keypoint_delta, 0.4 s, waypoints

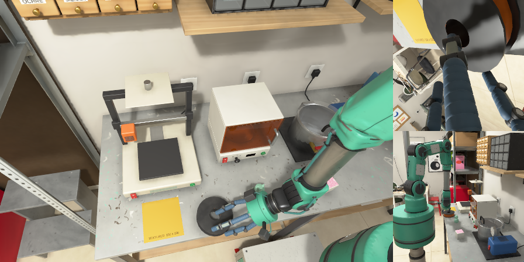R 121 841 204, -73 66 -15, 54 71 46, 76. Camera 910, 3 80 59, 100 -4 0

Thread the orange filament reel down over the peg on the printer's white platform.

R491523497500499500500499500
